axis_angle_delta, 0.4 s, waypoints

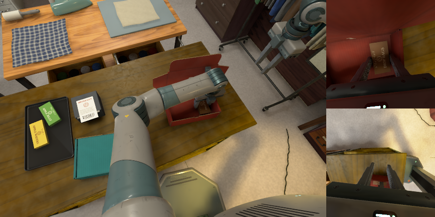R 568 -328 241, 0 0 -100, -100 -1 0, 44. L 537 -111 21, 8 -10 -99, 1 -99 10, 63. Base. Camera 215 211 781, 40 -14 -91, -21 -98 5

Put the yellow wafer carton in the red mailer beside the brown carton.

right position: 0.0 0.0 0.0; rotation: -0.53 0.54 -0.65 0.5
left position: 0.0 1.6 8.0; rotation: -0.15 -0.64 0.76 0.6
base: 0.0 0.0 0.0
